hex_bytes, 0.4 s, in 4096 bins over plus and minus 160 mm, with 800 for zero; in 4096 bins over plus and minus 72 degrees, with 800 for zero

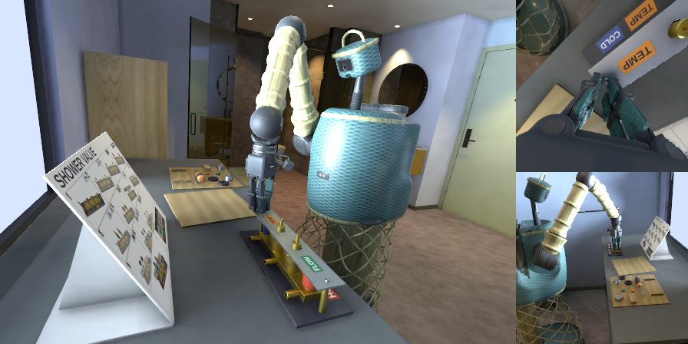R 29 274 688, 1 100 1, -55 1 -83, 15. Base. Camera 364, 2 25 97, 100 -9 0

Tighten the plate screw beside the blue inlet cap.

85A8947F57FA7F8291CCD800800800
